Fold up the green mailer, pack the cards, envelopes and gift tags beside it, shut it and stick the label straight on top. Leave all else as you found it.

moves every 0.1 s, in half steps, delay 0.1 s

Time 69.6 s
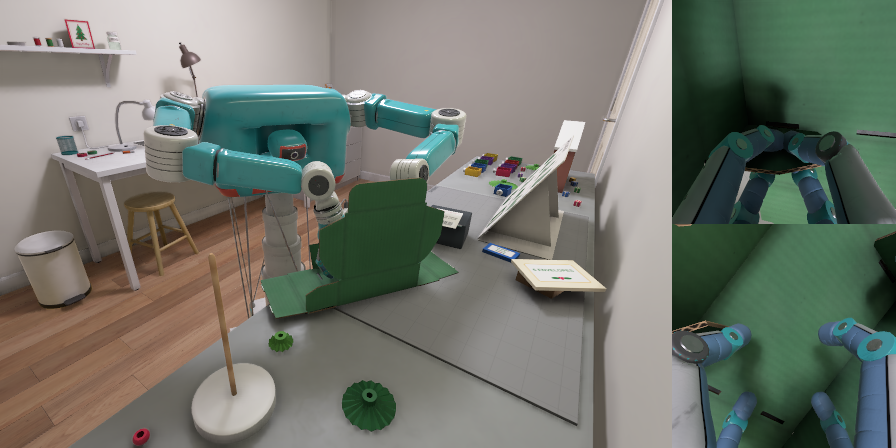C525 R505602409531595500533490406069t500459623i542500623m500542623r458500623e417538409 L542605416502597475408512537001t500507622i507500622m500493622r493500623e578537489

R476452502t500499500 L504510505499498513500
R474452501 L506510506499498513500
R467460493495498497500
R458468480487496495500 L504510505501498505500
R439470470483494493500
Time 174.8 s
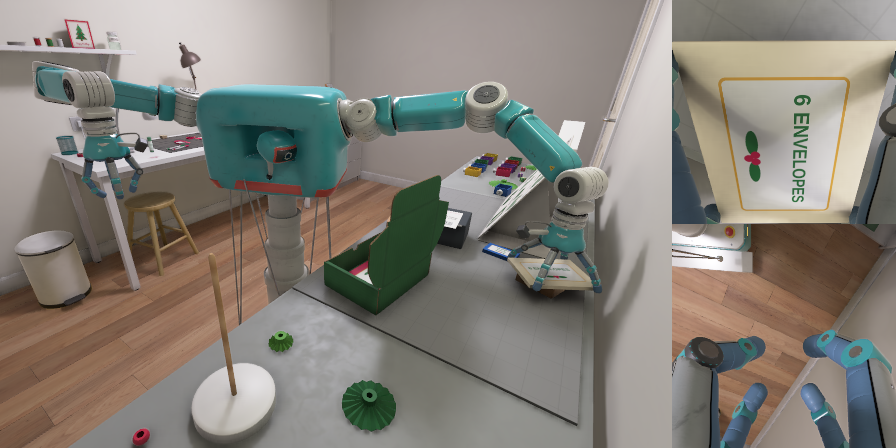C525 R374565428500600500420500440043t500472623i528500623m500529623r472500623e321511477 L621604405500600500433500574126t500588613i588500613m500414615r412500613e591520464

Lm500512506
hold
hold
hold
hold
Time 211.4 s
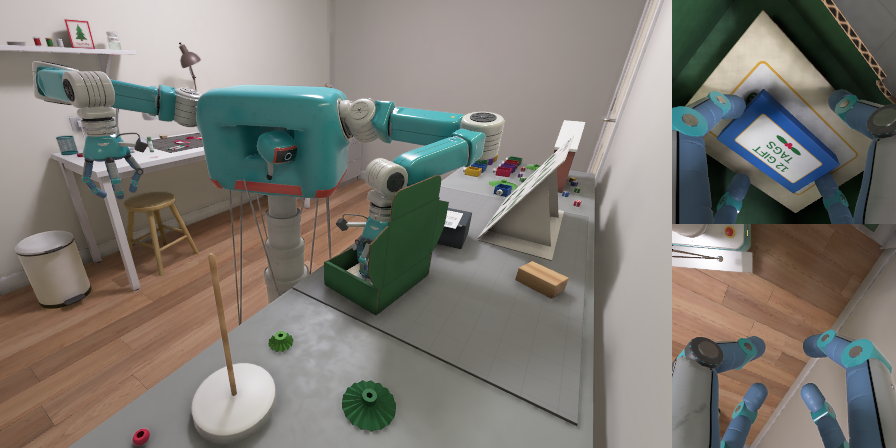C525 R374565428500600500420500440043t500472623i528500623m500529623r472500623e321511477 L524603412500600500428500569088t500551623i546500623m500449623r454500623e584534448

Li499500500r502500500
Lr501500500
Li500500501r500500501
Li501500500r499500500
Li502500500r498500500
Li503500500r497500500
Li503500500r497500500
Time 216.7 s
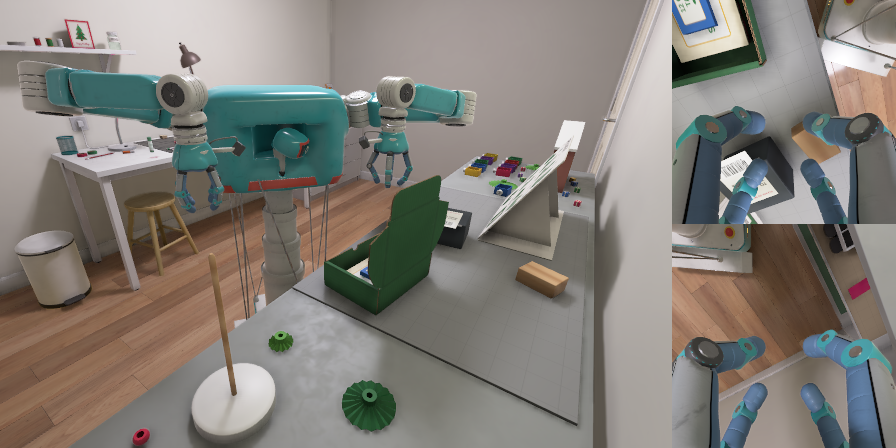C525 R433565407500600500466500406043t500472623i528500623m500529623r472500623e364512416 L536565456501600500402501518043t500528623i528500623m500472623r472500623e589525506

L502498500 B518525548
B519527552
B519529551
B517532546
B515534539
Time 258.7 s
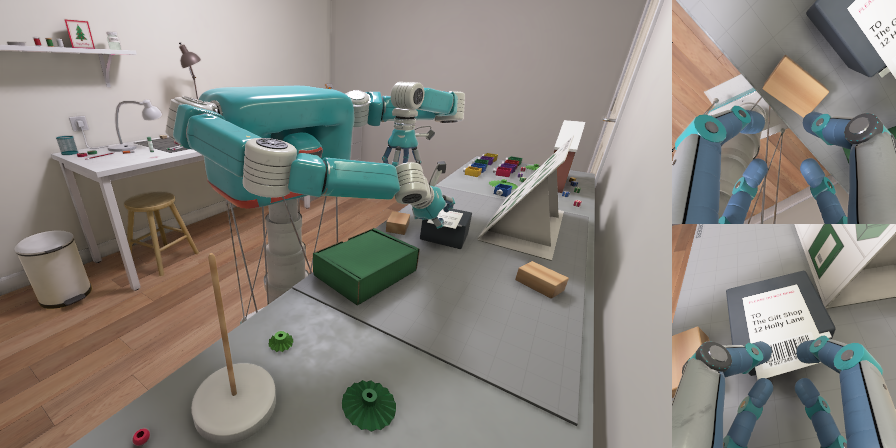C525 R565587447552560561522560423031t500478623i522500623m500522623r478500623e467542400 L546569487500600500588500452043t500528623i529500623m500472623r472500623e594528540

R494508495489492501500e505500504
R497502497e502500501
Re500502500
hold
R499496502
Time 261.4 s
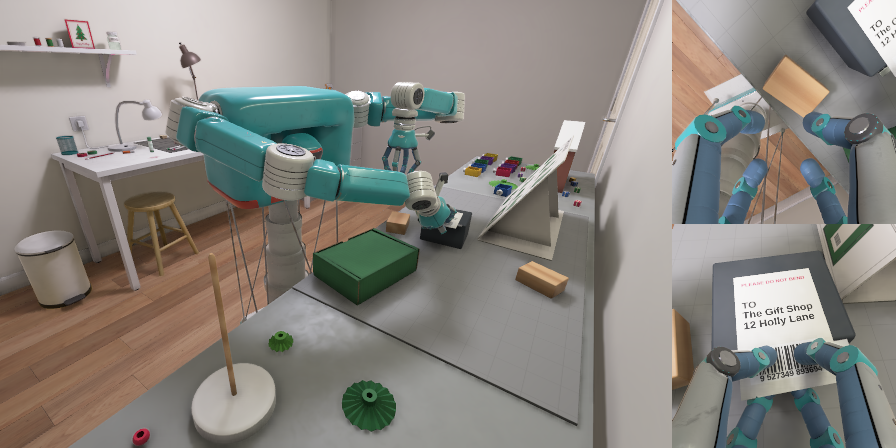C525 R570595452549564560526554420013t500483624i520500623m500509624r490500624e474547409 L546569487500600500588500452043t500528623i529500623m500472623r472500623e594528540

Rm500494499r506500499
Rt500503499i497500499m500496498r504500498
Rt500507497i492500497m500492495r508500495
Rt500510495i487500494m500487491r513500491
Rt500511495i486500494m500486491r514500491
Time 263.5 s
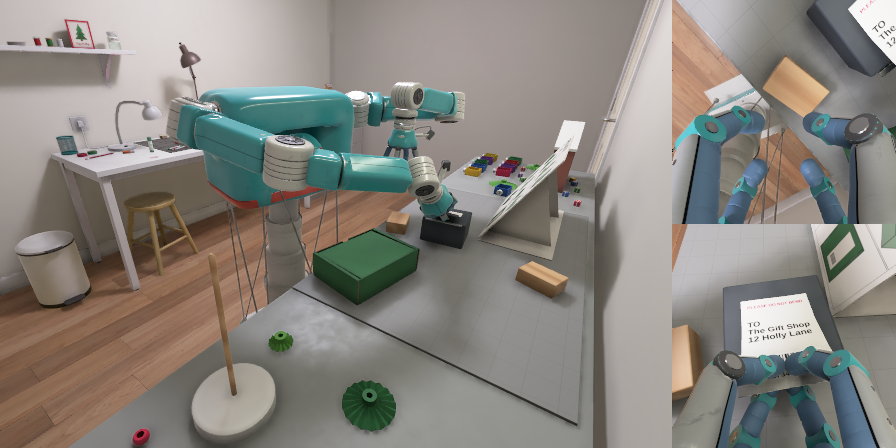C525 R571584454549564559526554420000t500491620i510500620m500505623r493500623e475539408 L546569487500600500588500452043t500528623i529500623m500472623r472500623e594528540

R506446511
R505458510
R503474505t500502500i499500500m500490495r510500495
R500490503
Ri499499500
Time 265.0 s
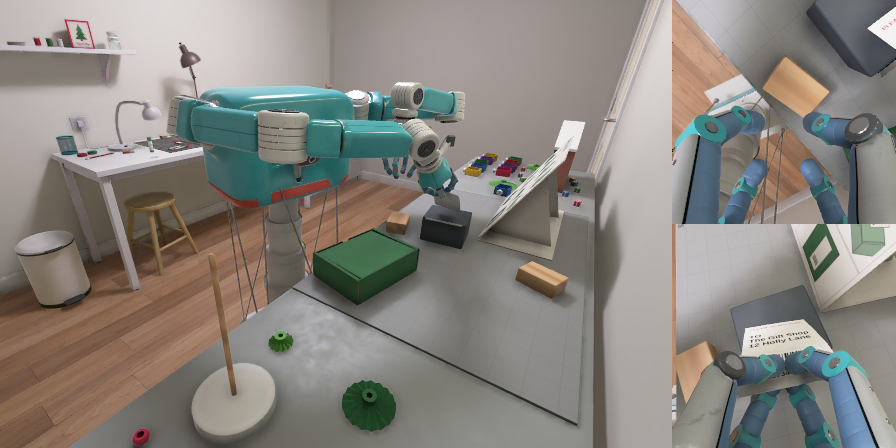C525 R566572451550576543497550414000t500491621i510500621m500505623r493500623e470521403 L546569487500600500588500452043t500528623i529500623m500472623r472500623e594528540

R439486466490552523500t500504498i494499497m500485491r515500492
R439490466490552518500i494499497
R442494466490554515500t500504498i494499497
R441498465490554512500i494498497r515500491
R439500466488554508500i494498497
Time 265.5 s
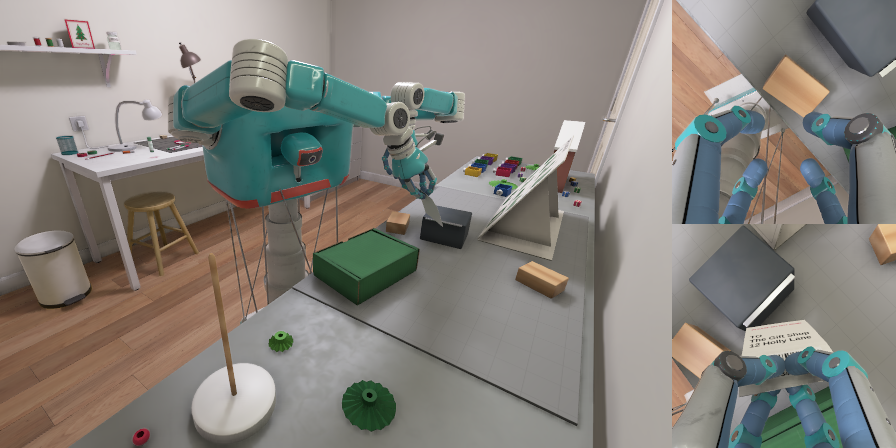C525 R550570440548587511449538423000t500492621i510500620m500505623r493500623e463497403 L546569487500600500588500452043t500528623i529500623m500472623r472500623e594528540

R439500466489554504500i494498497
R439500466490556499500i494498497 L498498499
R439502466490556496500i494498497 L495500475500492500500
R441500465488554492500i495498497e492462528 L492502448500484500500
R441500465486554488500i495498497 L489504419500482500500
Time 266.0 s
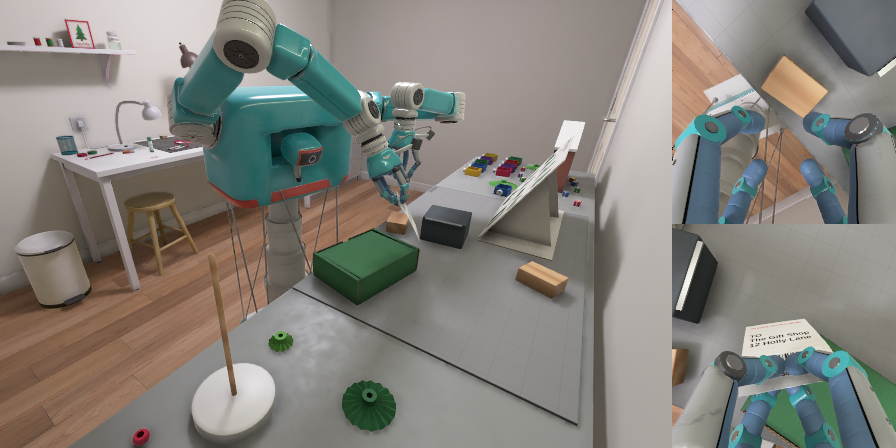C525 R533571430546586478417532453000t500492621i510500620m500505623r493500623e458484409 L546569484500600500589500455043t500528623i529500623m500472623r472500623e593529534

R439502466486554485500i495498497 L486506398500480500500
R439504466486552483500i495498497 L484506391500480500500e475488407
R441504465486550480500i495498497 L485506389498480499500e470478413
R441508467486548477500i495498497 L485506389498480499500
R444518473485544474500i495498497 L485508389498480499500
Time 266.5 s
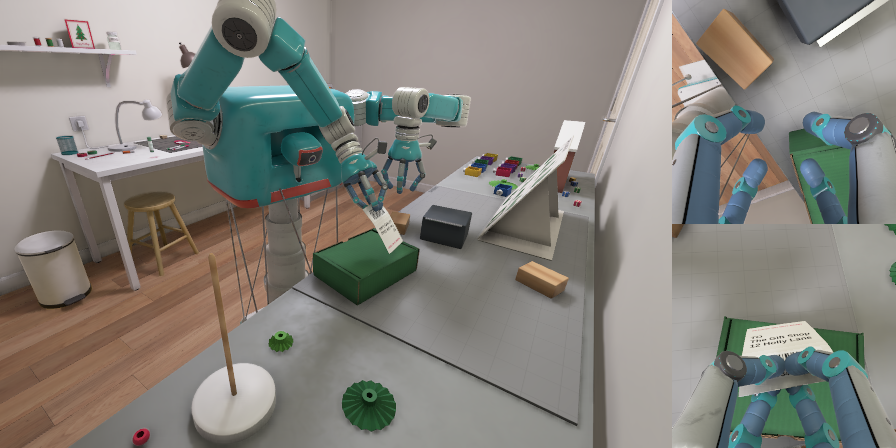C525 R517572419541574446410542490000t500492621i510500620m500505623r493500623e459481413 L542572456500600501596500472043t500528623i529500623m500472623r472500623e586528509

R463528484490532478500i495498498 L485506389498482499500
R480536501493518486500t499503499i497498499m500487493r513500493 L487506393497482500500
R486538517497508495500t499502499i499498500m500489494r511500494e538532520 L488504407497480500500
R484538528i499498500 L488504426498480499500
R482540532i499498500 L463512436498488499500
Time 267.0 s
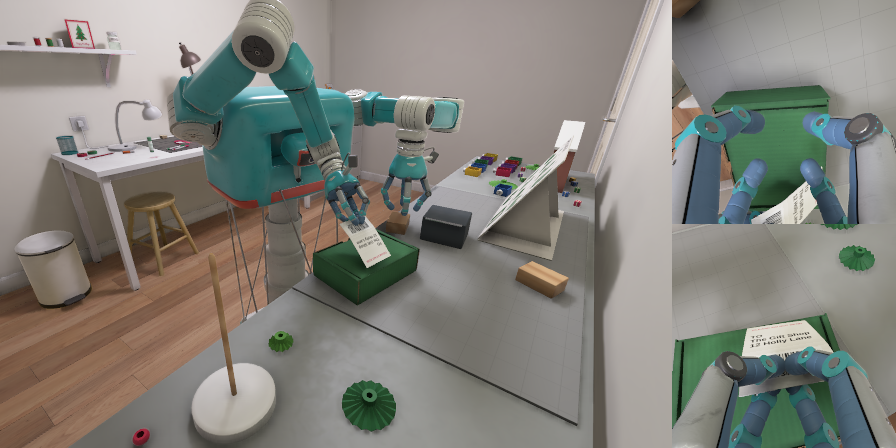C525 R510581418538564433416554504000t500492621i510500621m500505624r493500624e468489417 L539574428500600501599500490043t500528623i529500623m500472623r472500623e572528489

R485542527i498498499 L432520438
R491528516i498497499 L416526438
Ri498497499 L419524443
Ri498497499 L448514465
Ri498497499 L479502487
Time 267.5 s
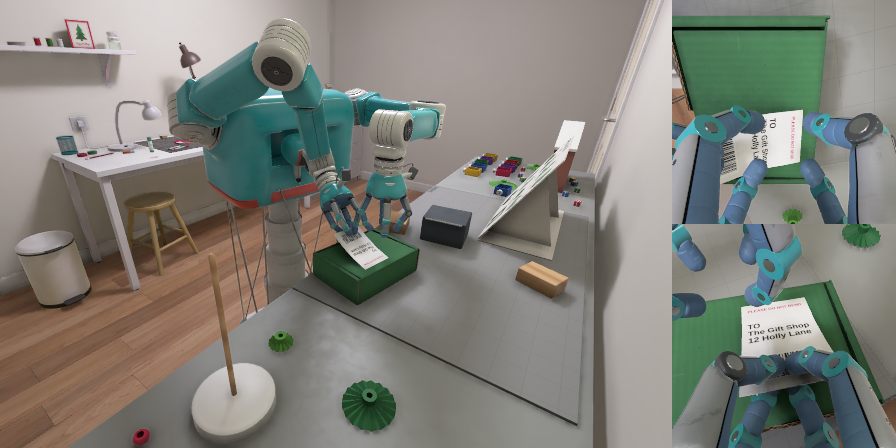C525 R507588423538564434416554504000t500492621i510500621m500505624r493500624e473494418 L521580412500600501600500493043t500528623i529500623m500472623r472500623e554530475

Ri498497499 L497498500
R499498502t499502499i498497499
Rt499502499i498497499
R500500500501502498500t499502499i498497499 L497502500
R504502501501504498500t499502499i498497499 L494510498
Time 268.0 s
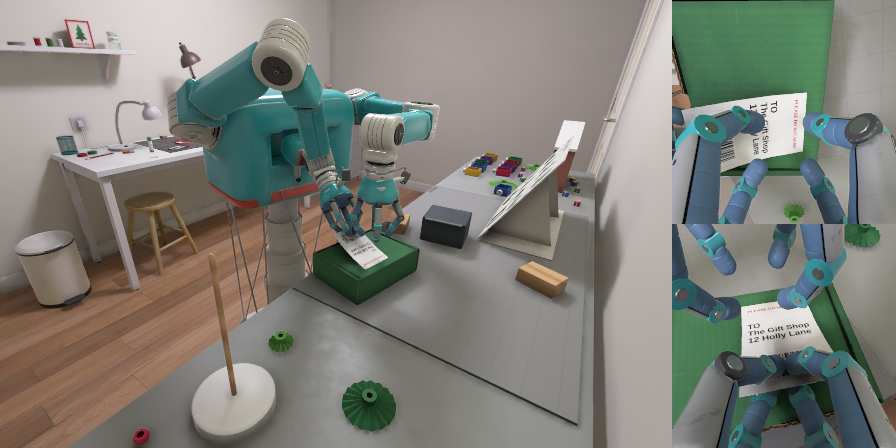C525 R507588423538565434416554505000t500492621i510500621m500505624r493500624e473494418 L520581411500600500600500493043t500528623i529500623m500472623r472500623e553530475

R503512503t499502499i498497499 L491514498
R498520506t499502499i498497499 L490514499
R495524509t499502499i498497499 L490514499
R495524509t499502499i498497499e513534498 L491514498
R496514505500500497500t499502499i498497499
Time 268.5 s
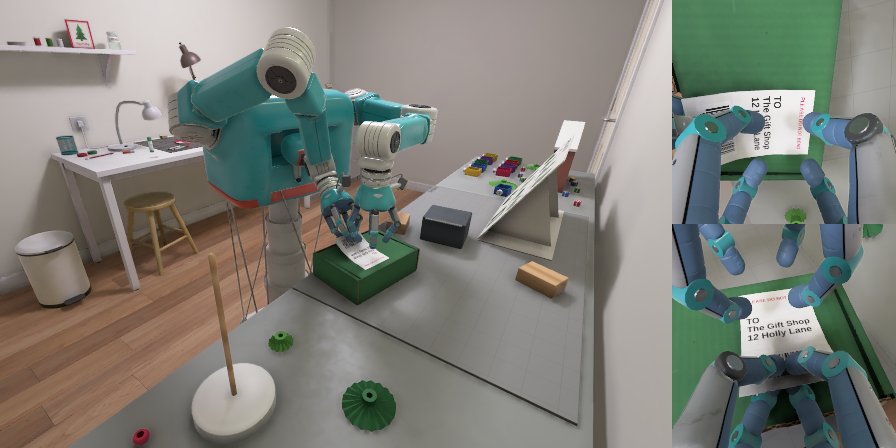C525 R507593424537565433416554506000t500492621i510500621m500505624r493500624e475500418 L518585410500600500600500493043t500528623i529500623m500472623r472500623e551533474

R497504503i498497499 L497502500
Ri498497499
Ri498497499
Rt499504498i496497498m500486492r514500492 L499500502
Rt499510494i485497491m500476483r523500484 L497518500
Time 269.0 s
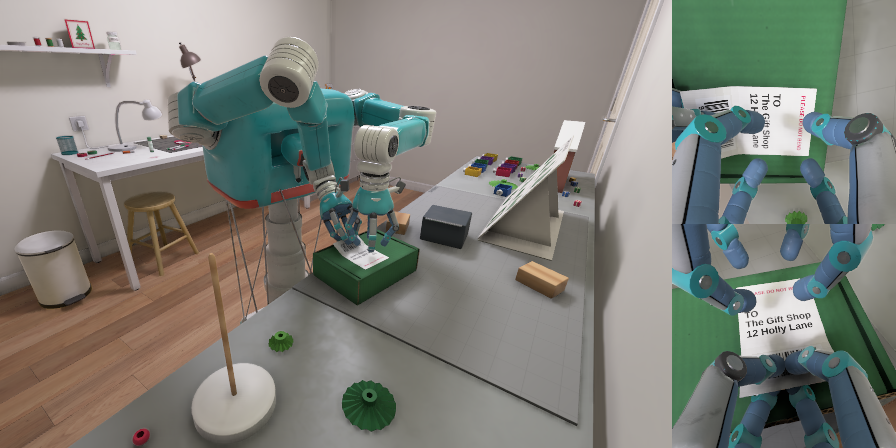C525 R507595424538564433417555506000t500492621i511500621m500505624r493500624e476502418 L518586410500600500600500493043t500528623i529500623m500472623r472500623e551533474

Rt499517487i475497481m500467471r533500472 L494540500
Rt499517487i474497480m500466469r533500470 L494538500
Rt499517488i474497480m500465469r534500470 L497522500
Rt499518486i471497476m500462464r537500465 L499514502
R499496502500500500500t499516488i475498480m500466470r533500471 L499512502
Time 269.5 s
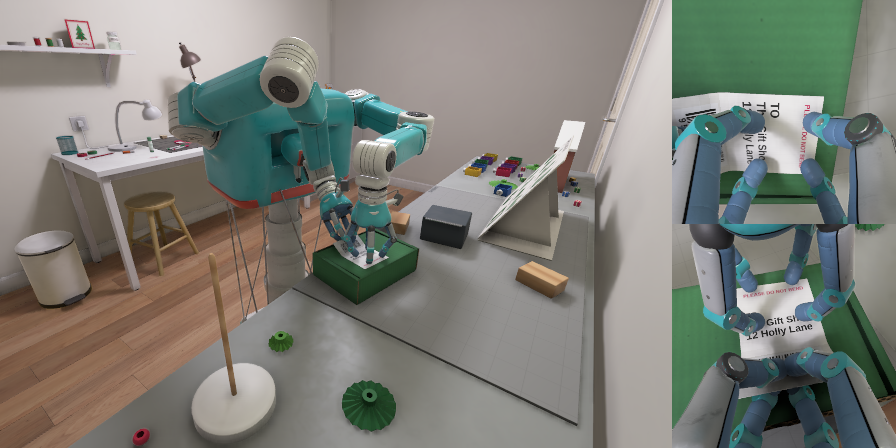C525 R507595424538564433417555506000t500495619i509500620m500505623r494500623e476502418 L517594410500600500600500493043t500528623i529500623m500472623r472500623e550537474

Rt500506496i489499494m500485491r514500491 L499510502
Rt500499500i501500500m500501500r499500500
Rt500498500i502500500m500502500r498500500
Rt500497500i504500500m500503500r498500500
Rt500496500i505500500m500504500r497500499 Lt500501501r499500501
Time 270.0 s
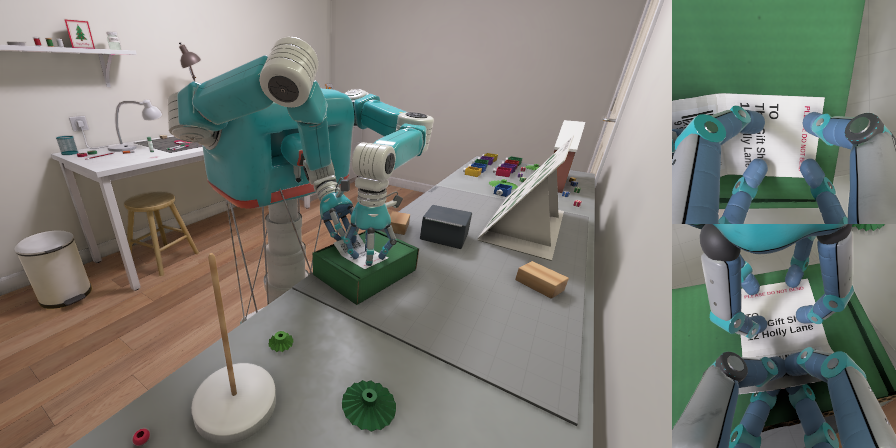C525 R507595424538565433417555506000t500493620i510500620m500506624r491500624e476502418 L517594410500600499600500493043t500528623i529500623m500472623r472500623e550538474

Rt500485502i514500502m500520499r486500499
Rt500482502i516500502m500526497r483500499
Rt500486503i512500502m500528497r482500500 Lr498500501
Rm500526497r482500501
Ri502500501m500523499r484500501 Lt500503501
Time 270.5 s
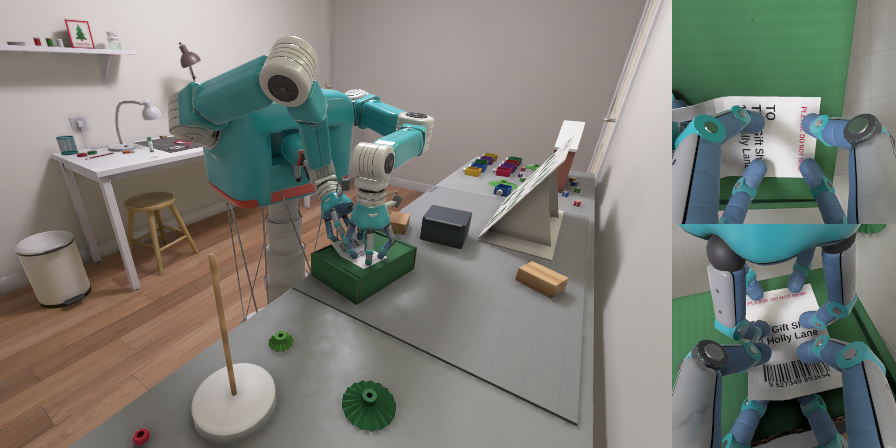C525 R508594424538564433417556506031t500475622i525500622m500519620r481500621e475501418 L517594410500600499600500493042t500527623i529500623m500471623r473500623e550538474

Rm500523501r485500502 Lt500504501
Rt500499500m500522502r485500503 Lr497500501
Rm500522503r486500503 Lt500505501r496500502
R488508505r486500504
Rm500522504r486500504 Lt500505502
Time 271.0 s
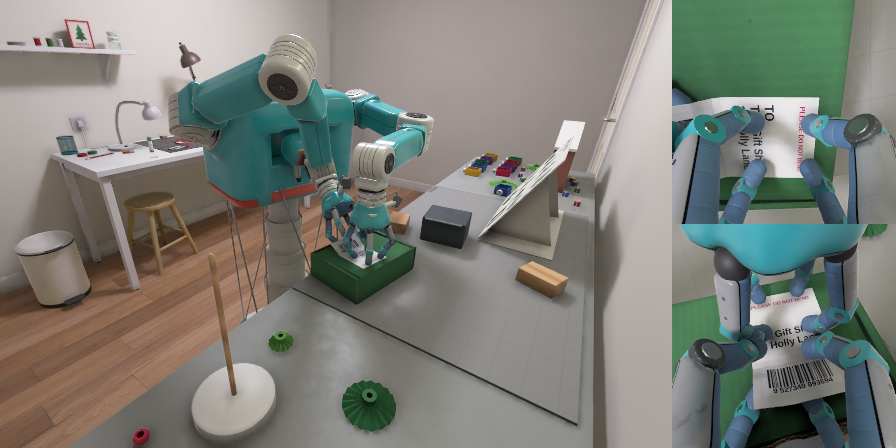C525 R508593424538564433417556506038t500473623i526500623m500525619r475500621e475501418 L517595410500600499600500493043t500527623i529500623m500471623r473500623e550538474

Rm500522504r486500504 Lt500505502r495500502
R488508505m500521505r486500504
R485504508m500521505r486500504
R465502512503492505500r486500504 Lt500505502r494500502
R443502517506482508500 Lt500506502m500501500
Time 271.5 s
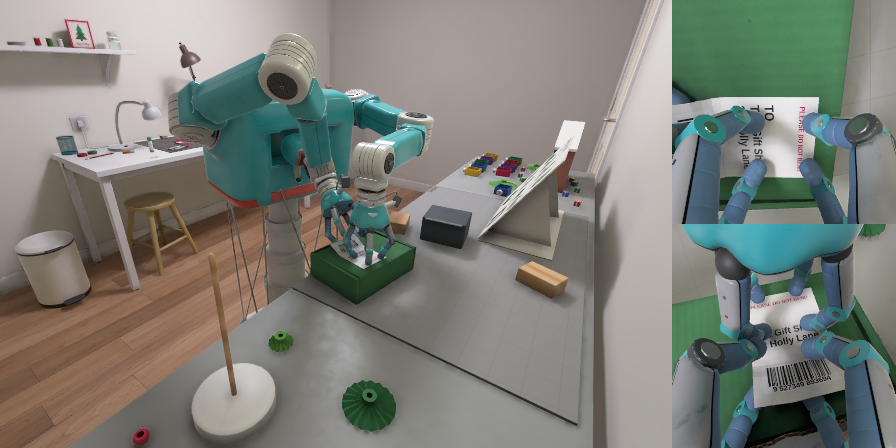C525 R507592424539564433417556506042t500473623i526500623m500528623r471500623e475499418 L517594410500600499600500493043t500528623i529500623m500471623r473500623e550538474

R437512517508476509500m500518502
R446524517506476508500m500516502r493500501 Lr493500502
R457544513505480510500m500517503r494500501
R463560513505486510500r492500502e520546501
R474556512m500529505 Lt500506501
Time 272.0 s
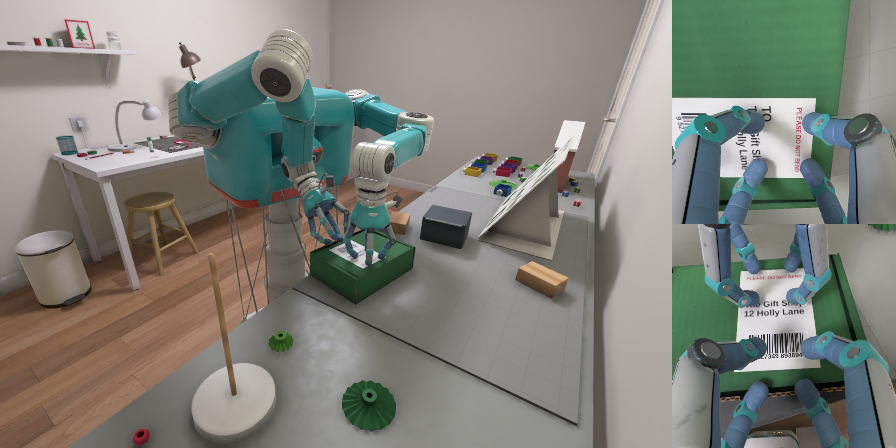C525 R498594427550566443417555490032t500473623i526500623m500518621r472500623e473500415 L517594410500600499600499493043t500528623i529500623m500472623r472500623e550537474

R501500498498500499500m500531505r492500503 L501498498500500500500t500506501m500499500
Rm500532505r493500503
R500502497m500533504
Rm500531503r496500502 Lt500497499
R497506497502502501500m500531502r497500501 Lt500495499
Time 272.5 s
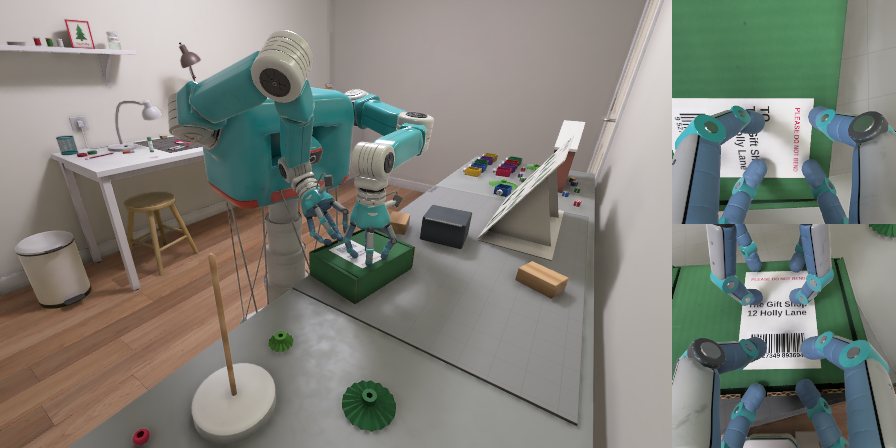C525 R499593427551565443417555489037t500473623i526500623m500523623r469500624e473499415 L517594410501600499600499493050t500534624i529500623m500471623r470500624e550537474

Rm500532502r498500501
R497504497r499500501
Rm500532502r500500501 Lr497500501
R496502499r501500500
Rr502500500 Lr498500500
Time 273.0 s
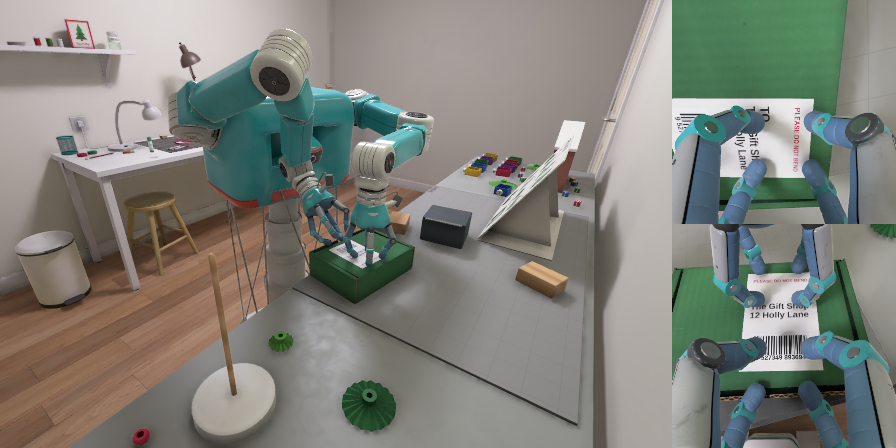C525 R499592428551565443417555489040t500473623i526500623m500527623r469500625e473498415 L517594410500600499600500493045t500529623i529500623m500471623r470500624e550537474

R496502499r503500499
R496502499r504500499
R496502499m500526501r503500499
R494502500m500524501r502500499 Lr499500500
R494502500m500522501
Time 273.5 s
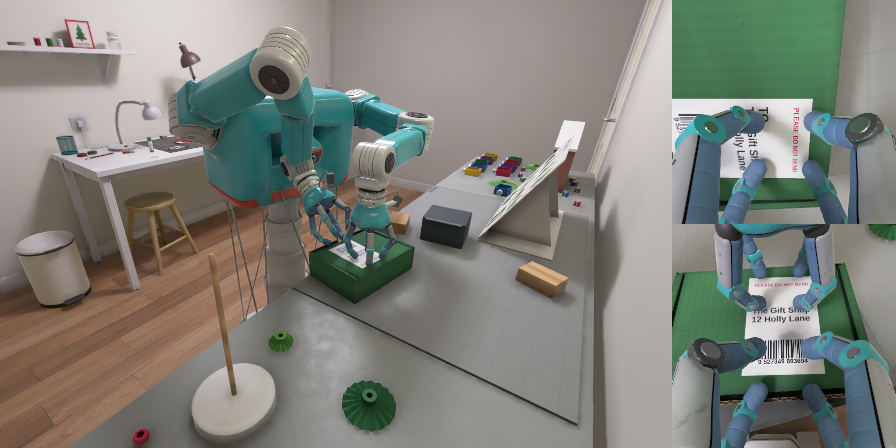C525 R500591427550565443417555490045t500473623i526500623m500532624r472500624e472498415 L517594410500600499600500493045t500529623i529500623m500471623r470500623e550537474

R493496499506500508500m500521501
R491486495515502516500m500519501 Lr500500501
R485484484525498517500m500515501
R475490473532494515500m500506500 Lm500501500r501500500
R468496464535492512500m500498500e400472424
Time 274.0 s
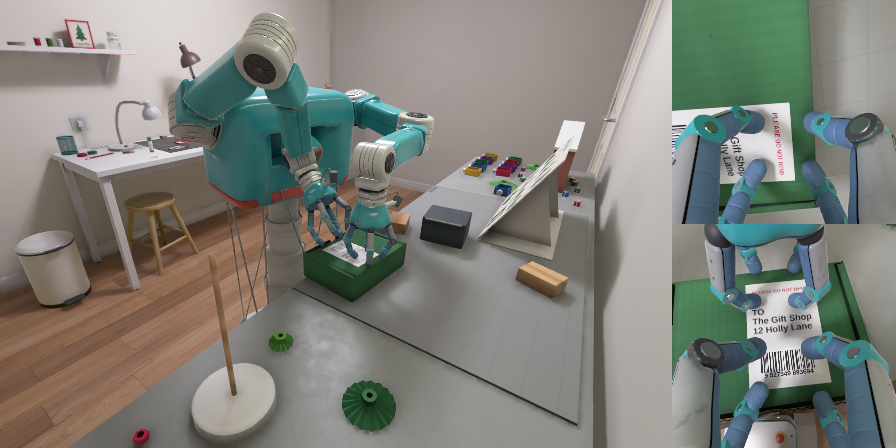C525 R498589425544576453412548496060t500473623i526500623m500547626r473500623e460491405 L517594409500600499600500493045t500529623i529500623m500471623r471500623e550537474

R467500461536490510500m500493500e393478431
R467500461536490507500m500490499e389482441
R467498461536490507500m500486498e389490451
R467498461536490507500m500486498e391498458
R469500463536490507500e401506467
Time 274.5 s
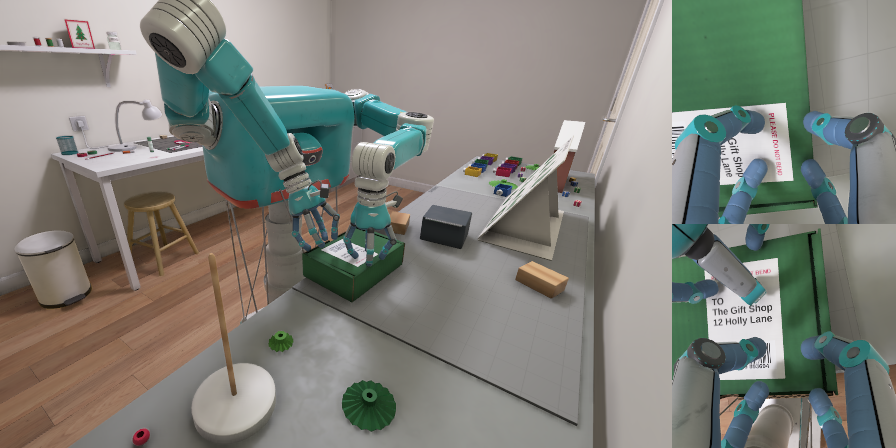C525 R489590415539591484408540503049t500473623i526500623m500535625r473500623e430487390 L517594409500600499600500493044t500529623i529500623m500472623r471500623e550537474

R476504466533490508500m500494499e430506479 Lr501500500
R491506471527492505500e465504491
R499506473524492503500e481510491
R509512471526492504500e478540476
R518520468529492504500
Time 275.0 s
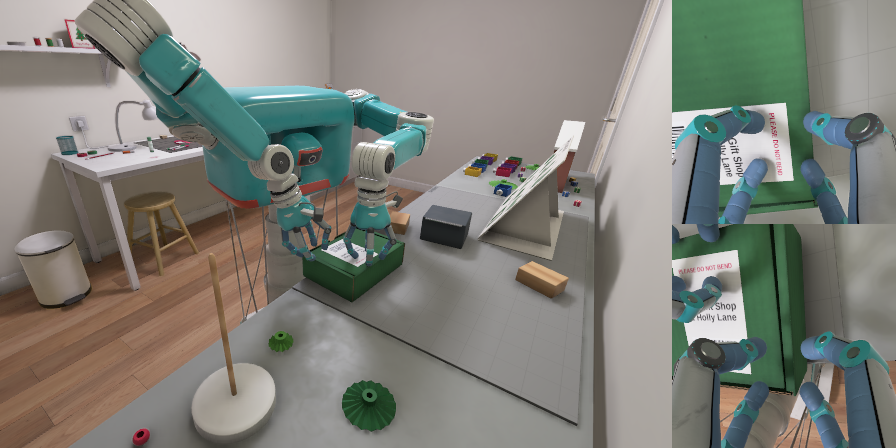C525 R485592407535593513406534506041t500473623i526500623m500527623r473500623e419491385 L517594410500600499600500493044t500529623i529500623m500472623r471500623e550537474

R518528476526492504500 L497502500
R513534488 L493506502m500499500
R507530498 L493508505503500500500r499500500
R502516501 L495508503
hold
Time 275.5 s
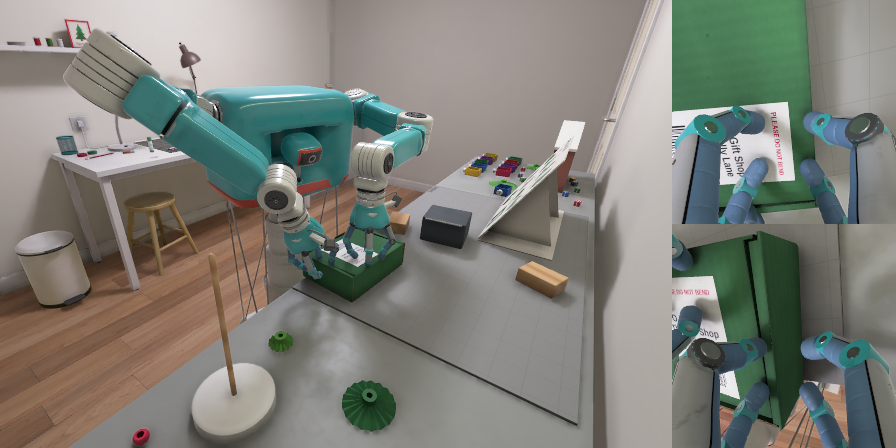C525 R489598403533591527405532507041t500473623i526500623m500527623r474500621e416504379 L516594410501600500600499493044t500530623i528500623m500472623r472500623e549537474

R501514498499500502500 Lm500498501r499500501
Rr499500503 Lt500498500r498500501
Lm500497501
Rt500502499i495500498m500495498r501500501 L499500502i501500501
R499514502t500506498i490500496m500489496r506500499 L496486502
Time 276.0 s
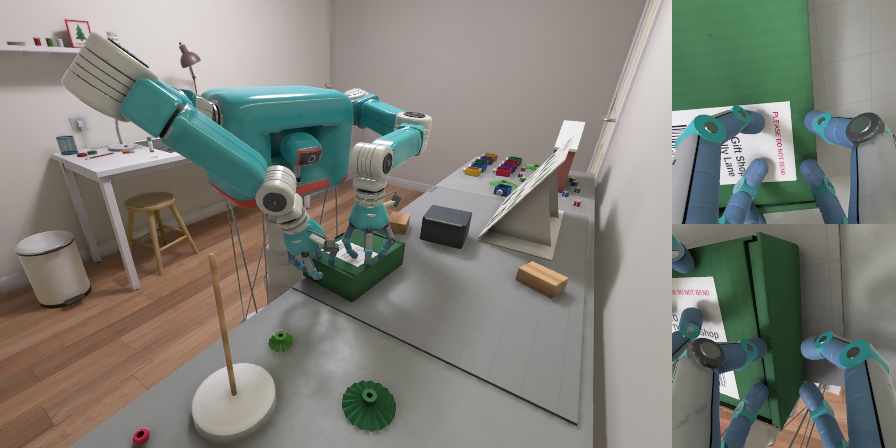C525 R489598403533590528406532507041t500473623i526500623m500527623r473500621e416504379 L516594410501600500600499493044t500530623i528500623m500472623r472500623e549537474

Rt500507498i489500496m500488496r509500498 L487482502500494503500t500498499m500497501r498500501
Rt500508498i491500497m500490497r510500498 L475488502499486502500m500500501r500500501
Rt500505499i497500500m500497500r505500500 L473504503500484500500t500501500m500501500r501500500
Ri500500501m500500501 L483518501i499500499
Rm500502502r502500501 L486520507
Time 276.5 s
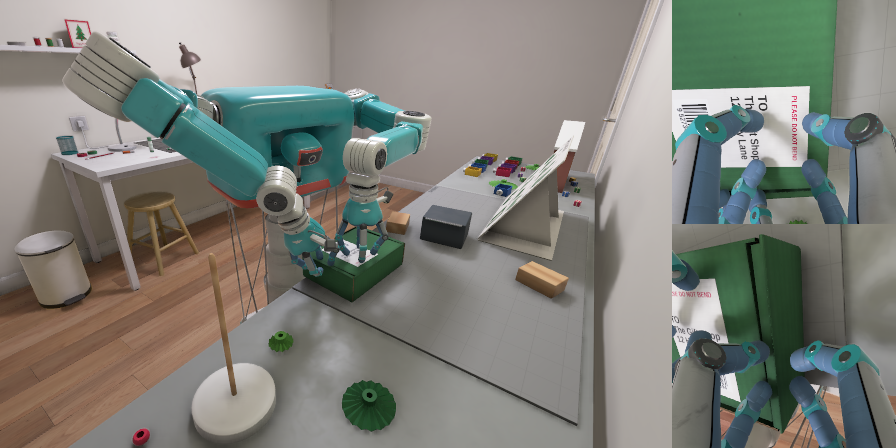C525 R489598403534590528406533507026t500476622i516500620m500515620r477500620e416504379 L512593411500600500600500502045t500528623i529500624m500470624r471500624e548537473

Rt500502500i503500501m500503501r500500501 L477512520
Ri504500501m500504501r499500501 L466510534
Rt500501501i504500502m500504501r498500502 L462510538t500499500
Rt500500501i504500502m500504501 L463508537
Rm500503501r497500502 L463508537
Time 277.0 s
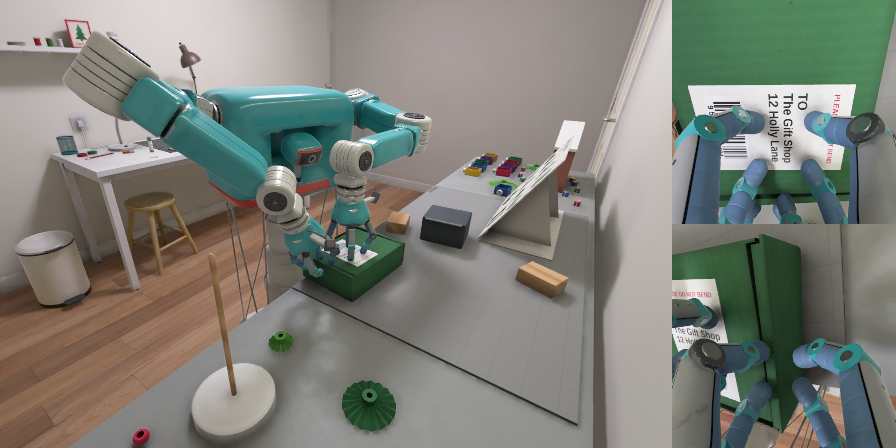C525 R489598403534590527406533507031t500476622i520500622m500520622r477500620e416504379 L505595417501600499600499502044t500529623i528500623m500472623r471500623e549538474

Ri502500501m500503501 L479508537
Ri502500500r497500502 L507506538
L530506523
Rt500500501r497500502 L541506496
L542506473
